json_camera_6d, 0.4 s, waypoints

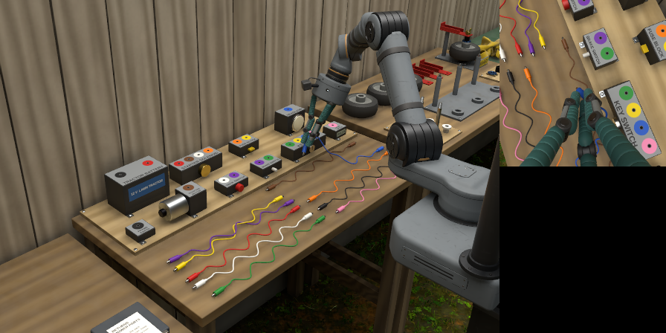R 173 -75 1799, -37 88 29, -86 -45 24, 9. Base. Camera 937, 1 -87 -50
{"arm": {"position": [0.173, -0.075, 1.799], "rotation": [-0.343, 0.163, -0.925, -0.862, -0.447, 0.240], "gripper": 0.009}, "base": [0.000, 0.000, 0.000]}

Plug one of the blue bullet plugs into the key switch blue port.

{"arm": {"position": [0.185, -0.108, 1.835], "rotation": [-0.074, 0.525, -0.848, -0.927, -0.349, -0.135], "gripper": 0.000}, "base": [0.000, 0.000, 0.000]}
